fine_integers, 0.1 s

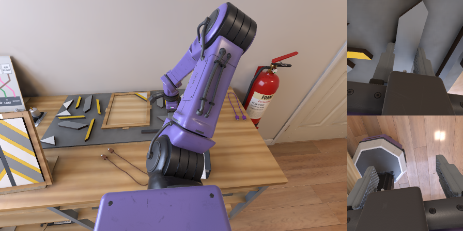R 377 -312 146, 0 0 -100, 0 -100 0, 94. L 84 636 29, 0 0 -100, 0 -100 0, 33. Base. Head 86 45. Camera 56 81 594, 5 71 -71, 100 -7 0
37705,-31205,14597,31409,3,2,9400,8431,63556,2925,-31412,-35,68,3315,0,0,0,15002,7853

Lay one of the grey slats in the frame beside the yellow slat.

37700,-31198,14598,31412,2,2,9400,8438,63573,3929,-31408,-40,66,3075,-3,-1,4,14998,7853
